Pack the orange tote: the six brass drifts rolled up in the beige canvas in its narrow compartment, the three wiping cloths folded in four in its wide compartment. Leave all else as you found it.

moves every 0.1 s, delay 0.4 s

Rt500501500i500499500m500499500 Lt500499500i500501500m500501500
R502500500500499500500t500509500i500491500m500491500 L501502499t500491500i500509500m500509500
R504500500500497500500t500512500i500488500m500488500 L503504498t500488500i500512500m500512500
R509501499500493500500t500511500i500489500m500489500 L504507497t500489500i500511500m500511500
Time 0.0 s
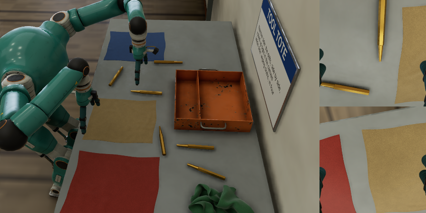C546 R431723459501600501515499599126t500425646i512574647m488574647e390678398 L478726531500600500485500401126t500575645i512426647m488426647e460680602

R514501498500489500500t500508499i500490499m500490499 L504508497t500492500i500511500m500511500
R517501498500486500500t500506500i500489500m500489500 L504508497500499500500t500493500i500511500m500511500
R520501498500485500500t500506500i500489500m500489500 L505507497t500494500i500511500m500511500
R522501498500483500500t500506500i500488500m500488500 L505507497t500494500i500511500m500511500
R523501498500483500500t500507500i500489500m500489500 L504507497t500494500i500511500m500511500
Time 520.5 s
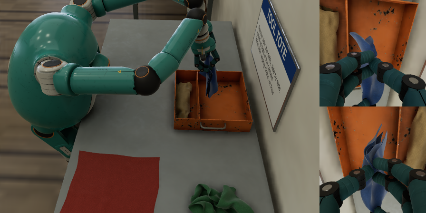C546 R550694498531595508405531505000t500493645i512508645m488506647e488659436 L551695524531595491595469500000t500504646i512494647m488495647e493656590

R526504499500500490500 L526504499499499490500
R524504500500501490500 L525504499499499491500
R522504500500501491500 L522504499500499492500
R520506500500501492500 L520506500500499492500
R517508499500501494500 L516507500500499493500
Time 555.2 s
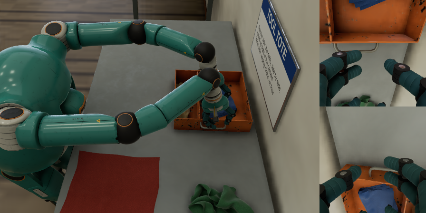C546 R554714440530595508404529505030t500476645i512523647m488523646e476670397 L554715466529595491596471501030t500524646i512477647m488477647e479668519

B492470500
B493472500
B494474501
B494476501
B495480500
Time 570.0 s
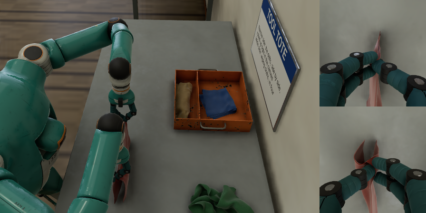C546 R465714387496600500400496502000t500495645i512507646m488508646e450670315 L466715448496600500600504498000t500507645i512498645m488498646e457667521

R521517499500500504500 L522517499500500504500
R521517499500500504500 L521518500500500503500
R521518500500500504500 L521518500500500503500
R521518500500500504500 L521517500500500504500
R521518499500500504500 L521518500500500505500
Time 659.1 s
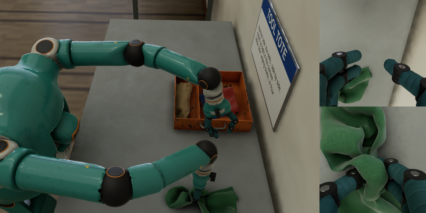C546 R533746389500600500526500597001t500488647i512506648m488507648e472669350 L555714432529595490596471501030t500524645i512477647m488477647e479667482

R495475502500500499500
R493473502500500498500e495479492
R491472503500500497500
R490472503500500497500
R489473503500500497500
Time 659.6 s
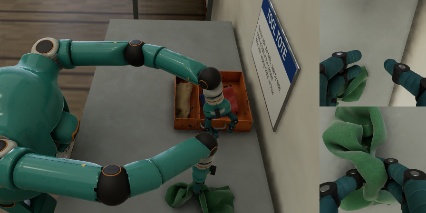C546 R532737390500600500527500596001t500488647i512506647m488507648e472664348 L555714432529595490596471501030t500524645i512477647m488477647e479667482

R489473503500500497500
R489472504500500496500
R489473504500500496500
R489473503499500497500e491482494
R488473503499500497500m500472484e490481494
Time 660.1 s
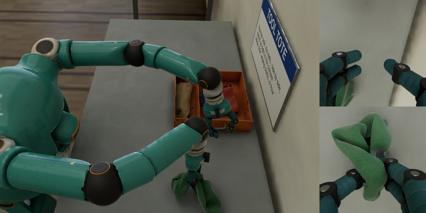C546 R527723391506600500527498596001t500488647i512506648m488507648e468654343 L555714432529595490596471501030t500524645i512477647m488477647e479667482

R487474503500500496500e489482492
R485475502500500496500
R484475503500500496500
R483476503500500495500
R483477502500500495500
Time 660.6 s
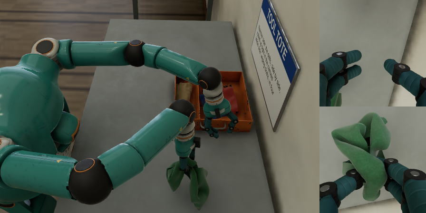C546 R520707393514599500526497596001t500488647i512506648m488507648e463644339 L555714432529595490596471501030t500524645i512477647m488477647e479667482

R484478502500500496500
R485479502500500496500
R486481502500500496500
R487482501500500496500e489487496
R488484501500500497500
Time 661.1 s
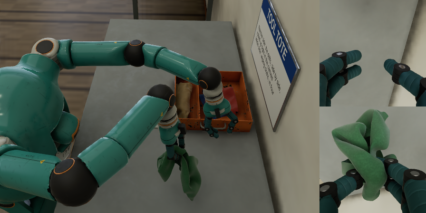C546 R512694395523597500526494596001t500488647i512506648m488507648e457637334 L555714432529595490596471501030t500524645i512477647m488477647e479667482

R489485502500500497500
R491487502500500498500
R492489501500500498500
R493491501500500498500
R494492501500500498500
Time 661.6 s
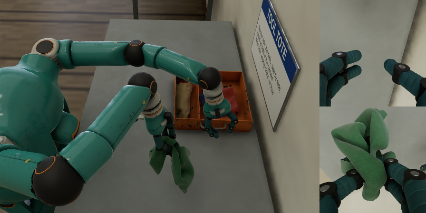C546 R505684395530595500525492596001t500488647i512506648m488507648e451631331 L555714432529595490596471501030t500524645i512477647m488477647e479667483

R495494500
R496495500500500499500
hold
hold
hold
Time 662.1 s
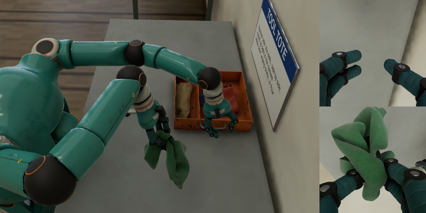C546 R501679396533594500525491596001t500488647i512506648m488507648e449628329 L555714432529595490596471501030t500524645i512477647m488477647e479667483

hold
hold
hold
hold
hold
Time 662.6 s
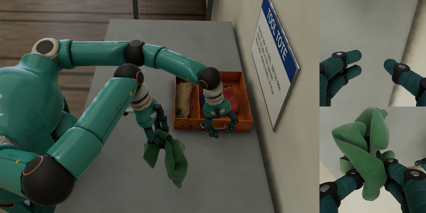C546 R500678396534594500525491596001t500488647i512506648m488507648e448627329 L555714432529595490596471501030t500524645i512477647m488477647e479667483

hold
hold
hold
hold
hold
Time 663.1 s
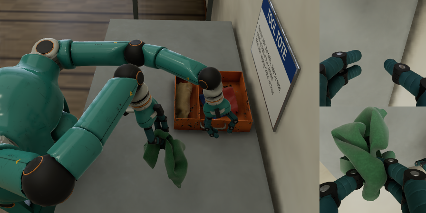C546 R500678396534594500525491596001t500488647i512506648m488507648e448627329 L555714432529595490596471501030t500524645i512477647m488477647e479667483

L497499501498500501500t500507500i500493500m500493500
L494498503496500501500
L490497506493501502500
L486497507490501503500
L482496509487501503500
L478494510485502504500
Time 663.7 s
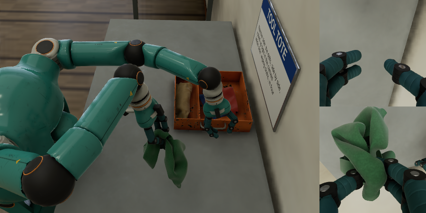C546 R500678396534594500525491596001t500488647i512506648m488507648e448627329 L555714432529595490596471501031t500524645i512477647m488477647e479667483

L475493512483502505500
L474493512482502505500
L474494513482503505500
L474494512482503505500
L473495511482502506500
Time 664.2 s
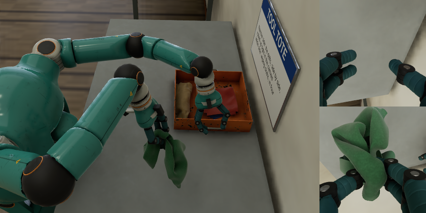C546 R500678396534594500525491596001t500488647i512506648m488507648e448627329 L546712436524593471597477505044t500531645i512470647m488470647e478671502

L473495510482502505500
L472495507482503504500
L471496504482503504500
L469497500481503504500
L468498497481503503500
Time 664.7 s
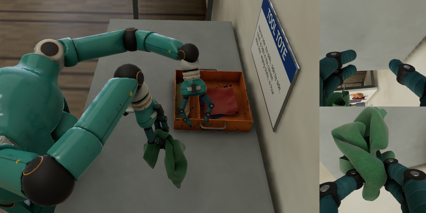C546 R500678396534594500525491596001t500488647i512506648m488507648e448627329 L532708441515580441599487507044t500531645i512470647m488470647e470680524

L468498495482503502500
L469498495482503501500
L471498495483503501500
L473498495485503502500
L477498496487503502500
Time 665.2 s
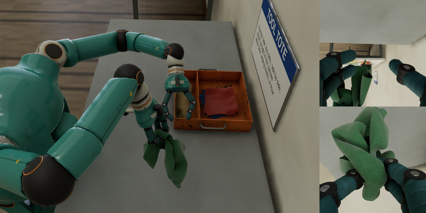C546 R500678396534594500525491596001t500488647i512506648m488507648e448627329 L516705442507556417600496505044t500531645i512470647m488470647e458692539

L480499496489502501500
L484500497490502501500
L487499497492502501500
L490499498494501500500
L493500499496500500500
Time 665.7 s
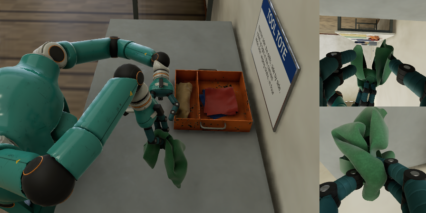C546 R500678396534594500525491596001t500488647i512506648m488507648e448627329 L501704439502531405600499501044t500531645i512470647m488470647e447704545

hold
L499500500
hold
hold
L500500496t500504500i500496500m500496500
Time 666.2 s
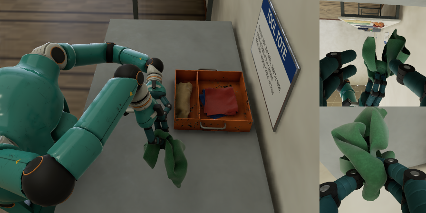C546 R500678396534594500525491596001t500488647i512506648m488507648e448627329 L494703438500518402600500500044t500531645i512470647m488470647e442712546

L499500492t500505500i500495500m500495500
L499500488
L498500485
L498500480
L498500477
L498500476
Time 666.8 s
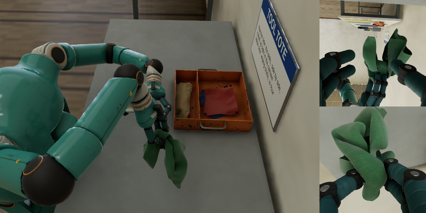C546 R500678396534594500525491596001t500488647i512506648m488507648e448627329 L494703436500517402600500500049t500534645i512467647m488467647e443712545

L498500475
L499500475
L499501475
L499502477500500500500
L499502478
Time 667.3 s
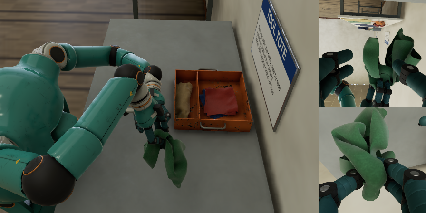C546 R500678396534594500525491596001t500488647i512506648m488507648e448627329 L493703425500517402600500500053t500536645i512465647m488465647e448712540

L500501481
L500501483
L499501485
L499501488
L500501491
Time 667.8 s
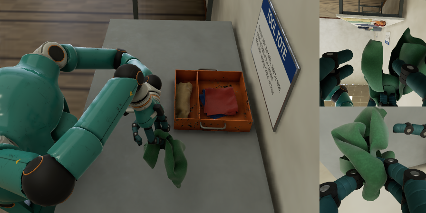C546 R500678396534594500525491596001t500488647i512506648m488507648e448627329 L492704412499517402600500499053t500536645i512465647m488465647e455712532

L500500494
L500500497
L500500499
hold
hold
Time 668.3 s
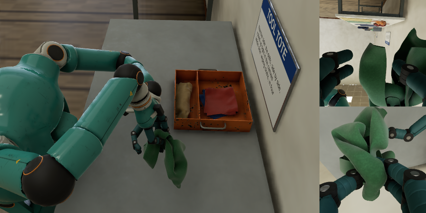C546 R500678396534594500525491596001t500488647i512506648m488507648e448627329 L492704405499517402600500499053t500536645i512465647m488465647e459711527

Lt500495500i500505500m500505500
hold
Lt500495500i500505500m500505500
Lt500495500i500505500m500505500
Lt500495500i500505500m500505500
Lt500495500i500505500m500505500
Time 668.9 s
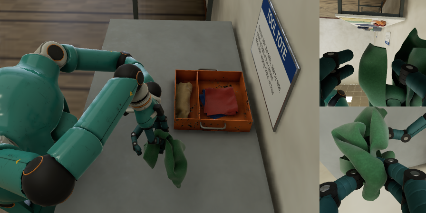C546 R500678396534594500525491596001t500488647i512506648m488507648e448627329 L492704404500517402600500500049t500534645i512467647m488467647e459711527

Lt500495500i500505500m500505500
Lt500495500i500505500m500505500
Lt500495500i500505500m500505500
Lt500495500i500505500m500505500
Lt500495500i500505500m500505500
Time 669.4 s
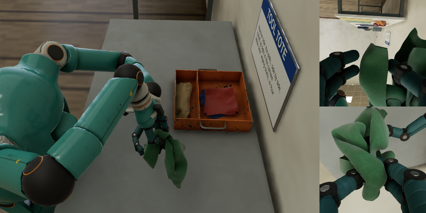C546 R500678396534594500525491596001t500488647i512506648m488507648e448627329 L492704404500517402600500500035t500526645i512474647m488474647e459711527

Lt500495500i500505500m500505500
Lt500495500i500505500m500505500
Lt500495500i500505500m500505500
Lt500495500i500505500m500505500
Lt500495500i500505500m500505500
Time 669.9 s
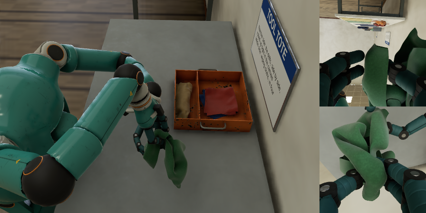C546 R500678396534594500525491596001t500488647i512506648m488507648e448627329 L492704404500517402600500500020t500519645i512482647m488482647e459711527

Lt500495500i500505500m500505500
Lt500495500i500505500m500505500
Lt500495500i500505500m500505500
Lt500495500i500505500m500505500
Lt500495500i500505500m500506500
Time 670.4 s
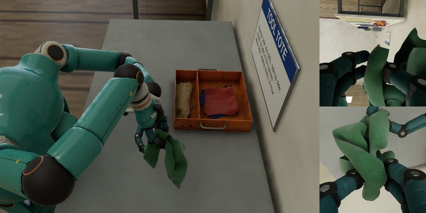C546 R500678396534594500525491596001t500488647i512506648m488507648e448627329 L492704404500517402600500500005t500511645i512489647m488489647e459711527

Lt500495500i500506500m500506500
Lt500493497i500506497m500506497
Lt500480489i500516492m500516492
Lt500470480i500525486m500525486
Lt500467477i500527484m500527484
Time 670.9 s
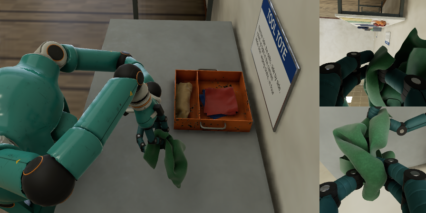C546 R500678396534594500525491596001t500488647i512506648m488507648e448627329 L492704404500517402600500500000t500506647i512493648m488494648e459711527

Lt500468478m500526485
Li500525485
Lt500470479
hold
hold
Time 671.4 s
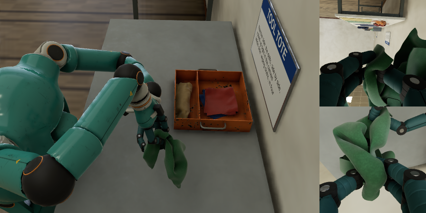C546 R500678396534594500525491596001t500488647i512506648m488507648e448627329 L492704404500517402600500500000t500503645i512496647m488496647e459711527

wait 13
R500499500t500529482i500479487m500477486 L500499500
R500498500t500509493i500498496m500497495 L500498500
R500496500t500484499i500522500m500520499 L500496500
R500494500t500474500i500527500m500523500 L500495500
R500493500t500472501i500529500m500529500 L500493500
R500492501t500485500i500516499m500517499 L500492500
R500491501t500495500i500506500m500508500 L500491500
R500490500i500501500m500502500 L500490500
R500489500t500501500 L500489500
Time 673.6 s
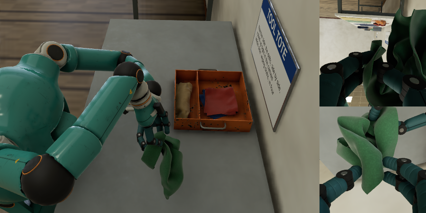C546 R500676396534594500525491596026t500477645i512521647m488520647e448627329 L492703404500517402600500500000t500503645i512496647m488496647e460710527

R500488500m500499500 L499488500
R500488500 L499488500
R500488500 L500487500
R500487500 L501487500
R500486500e497492505 L500487500
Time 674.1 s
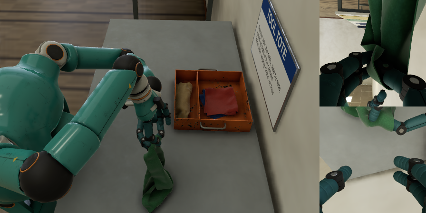C546 R500670396534594500525491596057t500462646i512536647m488537647e447626330 L492697404500517402600500500000t500503645i512496647m488496647e461707527

R500486500 L500486500
R500487500 L500486500
R500493500 L500493500
L500497500
hold
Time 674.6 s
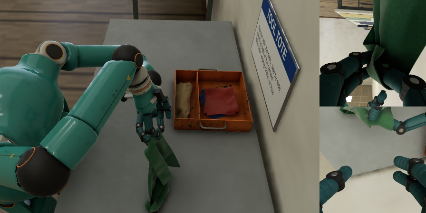C546 R500663396534594500525491596056t500463646i512536647m488536647e446623331 L492690404500517402600500500000t500503645i512496647m488496647e463702527

hold
hold
hold
hold
hold
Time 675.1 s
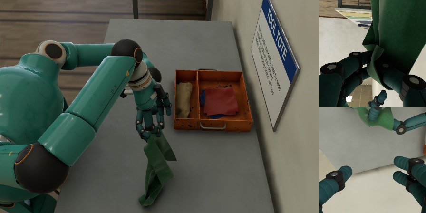C546 R500661396534594500525491596056t500463646i512536647m488536647e446622332 L492687404500517402600500500000t500503645i512496647m488496647e464700527

hold
hold
hold
hold
hold
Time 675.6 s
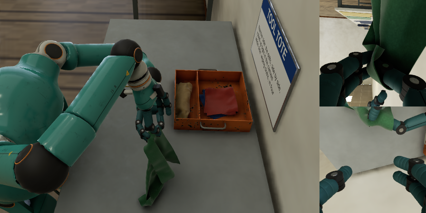C546 R500661396534594500525491596056t500463646i512536647m488536647e446622332 L492687404500517402600500500000t500503645i512496647m488496647e464700527

hold
hold
hold
hold
hold
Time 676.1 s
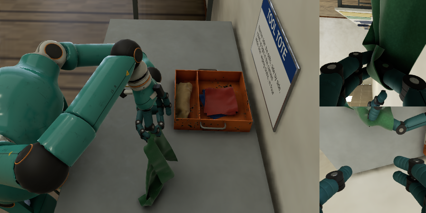C546 R500661396534594500525491596056t500463646i512536647m488536647e446622332 L492687404500517402600500500000t500503645i512496647m488496647e464700527

hold
hold
hold
hold
hold
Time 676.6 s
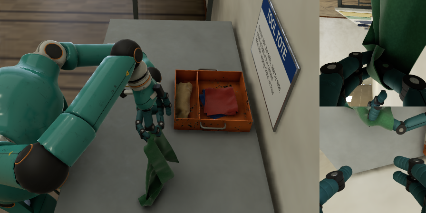C546 R500661396534594500525491596056t500463646i512536647m488536647e446622332 L492687404500517402600500500000t500503645i512496647m488496647e464700527

hold
Re505506500
Re511514499
Re515519499
Re515519500
Re514518501
Re516522502
Re516523503
R501501500e516521505
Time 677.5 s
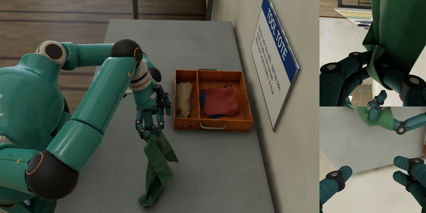C546 R500660396534594500525491596056t500463646i512536647m488536647e449627332 L492687404500517402600500500000t500503645i512496647m488496647e464700527

Re514520507 Le500499499
R500499500e512518506
R499500496e507513502 L500500501
R498498491 L500498501501501500500
R496495485 L500496502502501500500
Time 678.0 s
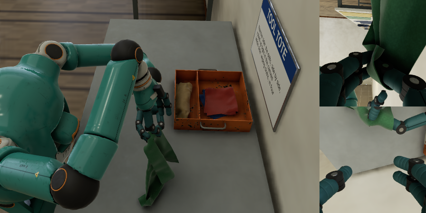C546 R500661396534594500525491596056t500463646i512536647m488536647e457638333 L492688404500517402600500500000t500503645i512496647m488496647e464700527

R495496480 L500497502502500500500
R495494475500499500500 L500496502502500500500
R495494472499497499500 L500495502503500500500
R494497473499494498500 L501494503504500500500
R495501477498491497500 L500493504504500500500
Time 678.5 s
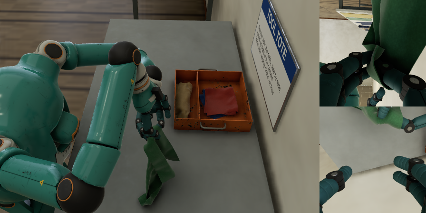C546 R499660392534594500525491596056t500463646i512536647m488536647e459643332 L492687405499519402600500499000t500503645i512496647m488496647e464699527

R497505482497488496500 L500493504504500500500
R498507485497485495500 L500492505504500500500
R498508487497484494500 L501491505505500500500
R498508487497484494500 L501490505506500500500
R498509487497483494500 L500490504506500499500
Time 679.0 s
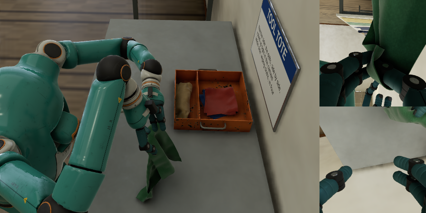C546 R497658379537593502516492598056t500463646i512536647m488536647e452645321 L492684406499524403600500499000t500503645i512496647m488496647e465693528

R499509487497483494500 L500490504506499499500
R499509487497483495500 L500489504507499499500
R499509487498484495500e475506481 L500489503507499499500
R498509487498484494500 L500489503507499499500i500524486
R498508487497483494500 L500489503507499499500
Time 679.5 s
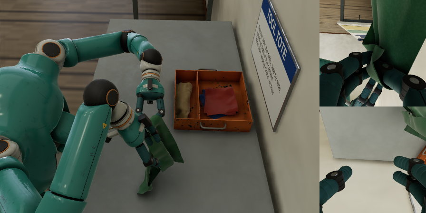C546 R496663371546588509483499599056t500463646i512536647m488536647e444651310 L492679409500534406600499500000t500503645i512497646m488496647e466685529

R499509487497483494500 L500489502508499499500
R499510487498484495500 L500489502508498499500
R499511488500484495500 L500489501508498498500
R499513491503484495500 L500488501508498498500
R499515493506485496500 L500488501508498498500
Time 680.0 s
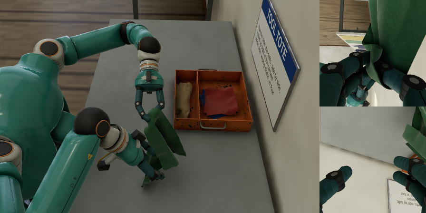C546 R495667364551584520454507589056t500463646i512536647m488536647e430655300 L492673411502546411600498502000t500503645i512497646m488496647e468675528

R499516495508486496500 L500488501508498498500t500471480
R500517496511486496500 L500488501508498498500
R500518497512486497500 L500488501508498498500
R500519497512487497500 L500489501508498498500
R501519498512487496500 L500490501508498498500
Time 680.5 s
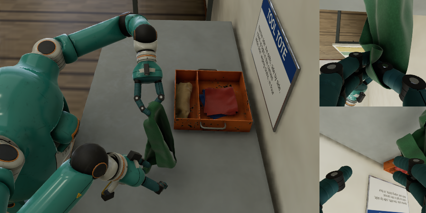C546 R495674360551578538432509573056t500463646i512536647m488536647e413655293 L493667412507559419600494505000t500502645i512497646m488496647e469663525

R501518498512487496500 L500490501507498498500
R501518497512487496500 L500490500506498498500
R501519497512486496500 L500491500506498499500
R501519498512486496500 L500491501506498499500
R500517499511487497500 L500492501506499499500
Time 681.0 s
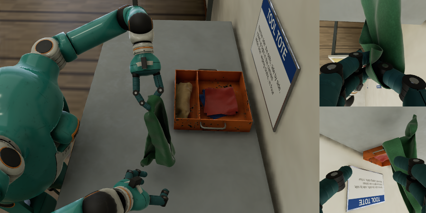C546 R495682359544565562418501557056t500463646i512536647m488536647e401649293 L493662413512568428599490507000t500502645i512497646m488496647e469653520

R500516499510489497500e513533495 L500493500505499499500
R500516498510489497500e513542495 L500494500504499499500
R501518497511488497500e514549497 L501495500504499499500
R501516498511488497500e516549501 L500494501505499499500
R501516499509489498500e517550505 L500495501505499499500
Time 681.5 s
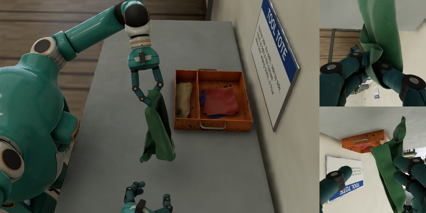C546 R495692358530547583406497535056t500463646i512536647m488536647e406657291 L493657413516576436599487509000t500502645i512497646m488496647e469646516

R501513499508491498500e514545507 L500493500504499499500
R501514499507492498500e513542509 L500497500503499499500
R501510499506493498500e511534510 L499496500502499499500
R501507500505494498500e510527510 L500496501503499500500
R501507500504496499500e507520509 L500497500503500500500
